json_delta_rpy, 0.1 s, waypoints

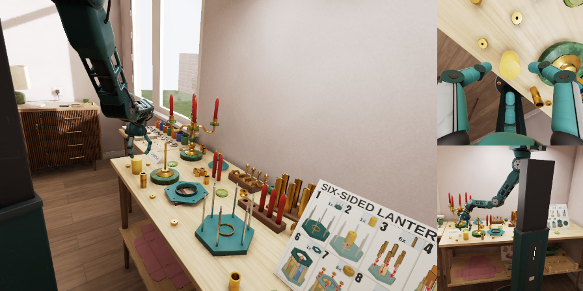R 434 331 113, 0 0 -100, 0 -100 0, 72, tips 0 -45 153, 38 22 153, -38 22 153. Base. Camera -175 -594 544, 77 55 -33, 60 -79 9

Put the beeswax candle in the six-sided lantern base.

{"arm": {"position": {"x": 0.0, "y": 0.1, "z": -1.1}, "rotation": {"roll": 0.5, "pitch": -0.4, "yaw": -0.1}, "thumb": {"thumb_x": 0.0, "thumb_y": -0.1, "thumb_z": -0.8}, "index": {"index_x": -0.1, "index_y": 0.5, "index_z": 0.2}, "middle": {"middle_x": 0.0, "middle_y": 0.6, "middle_z": 0.2}}}
